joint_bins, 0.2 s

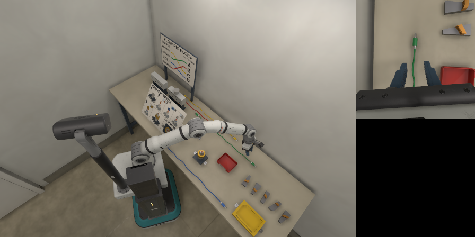R joints 95 55 60 -19 54 -120, -66 -742 969, -28 -20 -94, -56 83 0, 35. Torso joints 527. Base. Camera -489 -99 2195, 55 -15 -82, -25 -97 1

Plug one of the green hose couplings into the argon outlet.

135 160 80 134 148 126 82 128 128 128 128
